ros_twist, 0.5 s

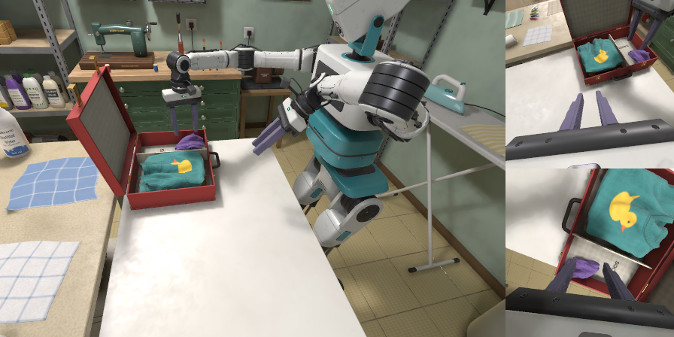R 601 -198 125, 0 0 -100, 97 23 0, 65. L 395 82 214, 63 -12 -77, -20 -98 -1, 31. Base. Camera 618 729 681, -24 -74 -63, -96 26 7

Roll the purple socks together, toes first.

right_twist: {linear: {x: 0.014, y: -0.064, z: -0.035}, angular: {x: -0.01, y: 0.05, z: -0.47}}
right_gripper: {position: 0.058}
left_twist: {linear: {x: 0.000, y: 0.000, z: 0.000}, angular: {x: 0.00, y: 0.00, z: 0.00}}
left_gripper: {position: 0.031}
cmd_vel: {linear: {x: 0.000, y: 0.000}, angular: {z: 0.000}}
